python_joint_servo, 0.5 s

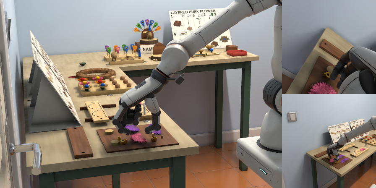R joints 7 -4 128 -1 21 -11, 573 -35 26, 2 0 -100, 100 -8 2, 27, tips 24 32 155, 24 100 156, 9 61 105, -14 57 93, -30 55 85. Torso joints 340. Base. Camera 905 1393 562, -23 -94 -26, -97 24 -3
arm.servo_j([0.121, -0.074, 2.235, -0.015, 0.364, -0.198])
arm.gripper.move(0.027)
arm.move_thumb(0.024, 0.032, 0.155)
arm.move_index(0.024, 0.100, 0.156)
arm.move_middle(0.009, 0.061, 0.105)
arm.move_ring(-0.014, 0.057, 0.093)
arm.move_little(-0.030, 0.055, 0.085)
torso.move(0.340)
base.move(0.000, 0.000, 0.000)

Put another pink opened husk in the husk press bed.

arm.servo_j([0.097, -0.052, 2.257, -0.175, 0.308, 0.032])
arm.move_middle(0.009, 0.062, 0.105)
arm.move_little(-0.030, 0.056, 0.084)
